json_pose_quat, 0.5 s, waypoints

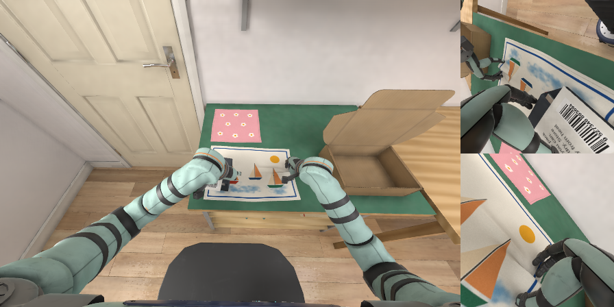R 455 -238 13, 0 -5 -100, 100 -2 1, 39, tips 12 10 104, 18 68 105, 3 57 106. L 409 35 78, 49 36 -80, -6 93 37, 81, tips 13 10 103, 18 -89 104, 3 -90 105. Base. Camera 138 1 576, 59 1 -81, 2 -100 0
{"right": {"position": [0.455, -0.238, 0.013], "rotation": [0.020, 0.713, 0.701, -0.017], "gripper": 0.039, "thumb": [0.012, 0.010, 0.104], "index": [0.018, 0.068, 0.105], "middle": [0.003, 0.057, 0.106]}, "left": {"position": [0.409, 0.035, 0.078], "rotation": [0.252, 0.018, 0.948, 0.192], "gripper": 0.081, "thumb": [0.013, 0.010, 0.103], "index": [0.018, -0.089, 0.104], "middle": [0.003, -0.090, 0.105]}, "base": [0.000, 0.000, 0.000]}

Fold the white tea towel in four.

{"right": {"position": [0.454, -0.238, 0.010], "rotation": [0.018, 0.713, 0.700, -0.018], "gripper": 0.000, "thumb": [0.015, 0.048, 0.094], "index": [0.017, 0.039, 0.099], "middle": [0.004, 0.042, 0.101]}, "left": {"position": [0.408, 0.036, 0.079]}}
